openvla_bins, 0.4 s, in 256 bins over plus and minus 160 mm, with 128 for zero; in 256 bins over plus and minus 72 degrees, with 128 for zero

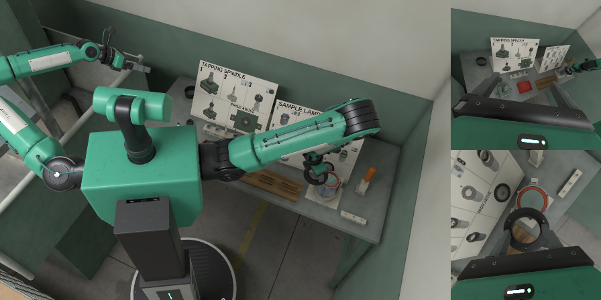R 383 93 1508, 27 48 83, 35 76 -55, 67. L -330 -335 1406, 76 9 64, 53 49 -69, 110. Base. Camera 2283, -1 -59 -81

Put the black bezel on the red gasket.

138 138 134 128 130 131 131 129 128 128 128 128 128 255 128 128 128
